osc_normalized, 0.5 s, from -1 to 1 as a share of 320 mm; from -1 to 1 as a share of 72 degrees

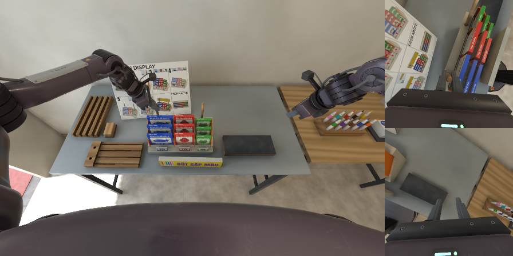R 513 -399 290, 38 0 -92, 52 -83 21, 34. L 604 168 206, 11 -39 -91, -96 -27 0, 11. Base. Head 0 57. Camera 128 -1 774, 54 0 -84, 0 -100 0

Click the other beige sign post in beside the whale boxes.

[-0.003, 0.000, 0.001, 0.000, 0.000, 0.000, 0.38, -0.003, 0.001, -0.008, 0.004, 0.000, 0.000, 0.46, 0.000, 0.000, 0.000, 0.000, 0.000]
